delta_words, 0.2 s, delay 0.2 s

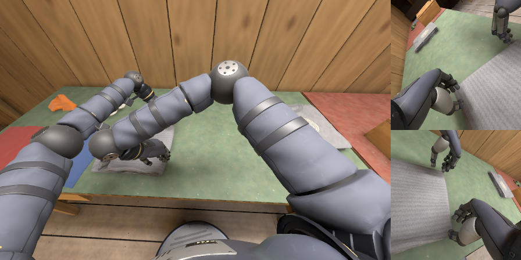R -158 452 253, -6 100 -7, 66 9 75, 26, tips 15 27 124, 21 67 126, 4 67 126, -13 68 122, -28 70 109. L -163 456 463, -11 99 2, -98 -11 13, 25, tips 15 -27 125, 21 -67 125, 4 -68 126, -12 -68 122, -28 -70 109. Base. Head -12 48. Camera 1337, 0 74 67, 100 0 0

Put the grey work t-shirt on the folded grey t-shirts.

R right 12 down 12 near 2 tipnear 1 cw 16 tipleft 1 open 1t500500500i500500500m500500500r500500500l500500500 L right 22 down 9 cw 2 tipleft 1 close 1t500500500i500500500m500501500r500500500l500500500 B500500500
